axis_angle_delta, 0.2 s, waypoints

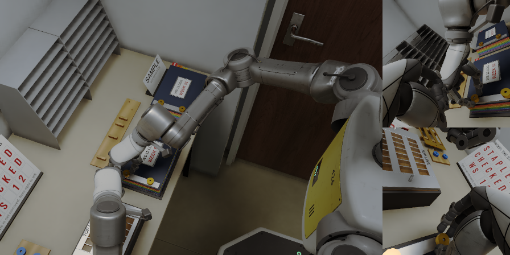R 634 -10 67, 0 -2 -100, 73 69 -1, 18, tips 16 34 133, 26 68 135, 7 69 135, -11 47 60. L 618 89 161, 13 -23 -96, -49 83 -27, 0, tips 25 -69 94, 24 -58 110, 6 -43 69, -11 -41 63. Base. Camera 346 483 1128, 12 -56 -82, -95 -31 8

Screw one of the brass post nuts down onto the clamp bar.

right position: 0.1 -0.1 0.1; rotation: 0.03 0.03 1.00 28.0; gripper: 2.1; thumb: 0.0 -0.1 0.0; index: 0.0 0.2 0.0; middle: 0.0 0.1 -0.1; ring: 0.0 -0.1 0.0
left position: 0.0 0.0 0.0; thumb: -0.2 0.4 0.9; index: -0.1 0.8 -3.4; middle: 0.0 0.0 0.0; ring: 0.0 0.0 0.0
base: 0.0 0.0 0.0
